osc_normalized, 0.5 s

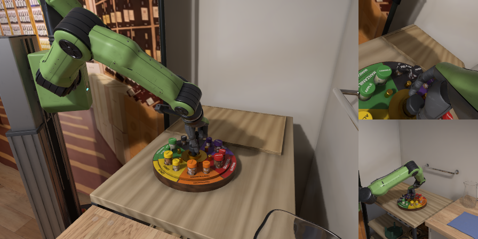R 507 -370 74, 0 0 -100, 55 83 0, 7, tips -1 31 125, 31 62 126, 6 45 70, -10 42 62. Base. Camera 341 -1008 444, 17 91 -38, 98 -19 -2

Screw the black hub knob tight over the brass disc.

[0.000, 0.000, 0.000, 0.000, 0.000, 0.000, 0.98, 0.053, -0.005, -0.013, -0.051, 0.018, 0.001, 0.000, 0.000, 0.000, 0.000, 0.000, 0.000, 0.000, 0.000, 0.000]
